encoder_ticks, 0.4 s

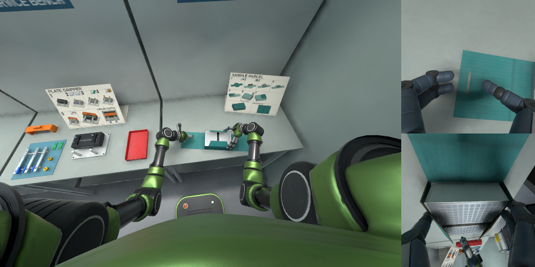R joints 20 2 91 38 -65 164, 514 -248 50, -3 50 -87, -100 2 5, 126, tips 0 -72 145, 12 74 146, -12 69 148. L joints -10 6 82 46 -68 74, 575 57 26, 41 -11 -91, -12 -99 6, 45, tips 0 31 129, 12 -31 130, -12 -30 131. Torso joints 753. Base. Camera 100 -9 892, 49 -6 -87, -12 -99 0
2281,2067,3080,2485,1308,3916,126,0,-72,145,12,74,146,-12,69,148,1938,2114,2982,2574,1277,2887,45,0,31,129,12,-31,130,-12,-30,131,753,0,0,2048

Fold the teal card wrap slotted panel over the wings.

2282,2064,3083,2488,1312,3912,111,0,-61,148,12,57,150,-12,58,150,1937,2115,2962,2582,1292,2872,45,0,31,129,12,-30,130,-12,-31,131,753,0,0,2048
